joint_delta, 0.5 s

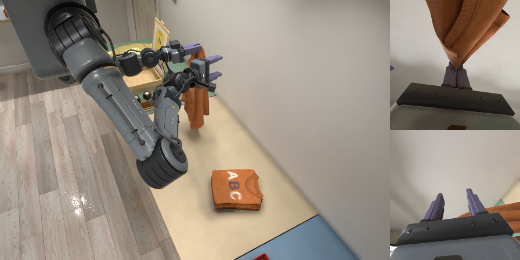R joints 24 59 -69 133 42 -33 -67, 497 -150 1327, 94 33 -9, -3 -21 -98, 53. L joints -12 -2 -37 118 28 -8 -17, 503 28 1312, 99 -13 8, 13 99 0, 7. Torso joints 786. Base. Camera 13 -880 1861, 34 62 -71, 90 -44 5

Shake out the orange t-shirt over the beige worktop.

R437488490454530587655500 L501509519520500478507499 B500500500
